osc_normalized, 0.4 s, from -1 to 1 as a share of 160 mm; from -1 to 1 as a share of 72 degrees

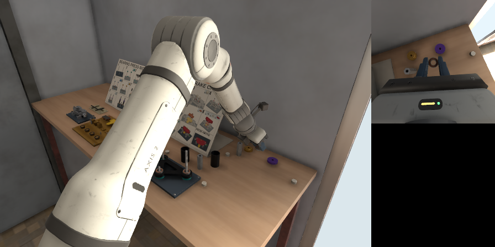R 780 35 86, 57 -21 -80, -34 -94 0, 25. Base. Camera 46 -217 571, 68 56 -47, 63 -78 -1

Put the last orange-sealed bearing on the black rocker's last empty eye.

[-0.379, 0.481, 0.142, 0.000, 0.000, 0.000, 1.00, 0.000, 0.000, 0.000]
